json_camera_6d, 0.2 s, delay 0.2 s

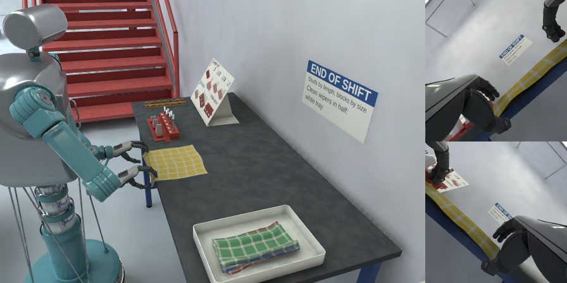R -266 165 1410, 74 41 53, 59 -78 -21, 54, tips 15 13 124, 21 81 126, 4 82 125. L -334 67 1584, 73 42 54, -59 78 21, 53, tips 15 -13 124, 21 -81 126, 4 -82 125. Base. Camera 834, 2 -87 -49
{"right": {"position": [-0.266, 0.165, 1.410], "rotation": [-0.330, -0.466, 0.821, 0.588, -0.782, -0.207], "gripper": 0.054, "thumb": [0.015, 0.013, 0.124], "index": [0.021, 0.081, 0.126], "middle": [0.004, 0.082, 0.125]}, "left": {"position": [-0.334, 0.067, 1.584], "rotation": [0.333, 0.470, -0.817, -0.594, 0.778, 0.206], "gripper": 0.053, "thumb": [0.015, -0.013, 0.124], "index": [0.021, -0.081, 0.126], "middle": [0.004, -0.082, 0.125]}, "base": [0.000, 0.000, 0.000]}

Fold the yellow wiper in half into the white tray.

{"right": {"position": [-0.265, 0.167, 1.411], "rotation": [-0.329, -0.470, 0.819, 0.530, -0.809, -0.252], "gripper": 0.047, "thumb": [0.015, 0.014, 0.124], "index": [0.021, 0.079, 0.126], "middle": [0.004, 0.079, 0.125]}, "left": {"position": [-0.332, 0.068, 1.585], "rotation": [0.333, 0.464, -0.821, -0.530, 0.812, 0.244], "gripper": 0.050, "thumb": [0.015, -0.014, 0.124], "index": [0.022, -0.079, 0.126], "middle": [0.004, -0.079, 0.125]}, "base": [0.000, 0.000, 0.000]}
